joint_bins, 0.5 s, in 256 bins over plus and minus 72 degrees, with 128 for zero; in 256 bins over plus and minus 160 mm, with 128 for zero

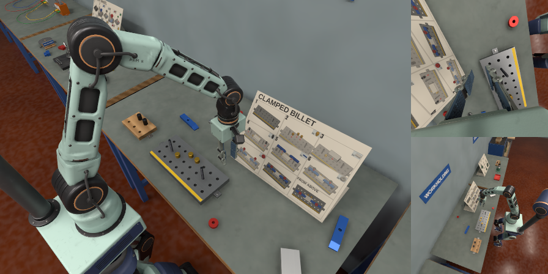R joints 7 22 -17 111 9 48 -105, 448 -157 152, 0 0 -100, -97 23 0, 36. Torso joints 407. Base. Camera -11 -514 869, 49 49 -73, 65 -75 -7

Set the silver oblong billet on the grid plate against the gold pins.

128 128 128 128 128 128 128 66 128 142 71 120
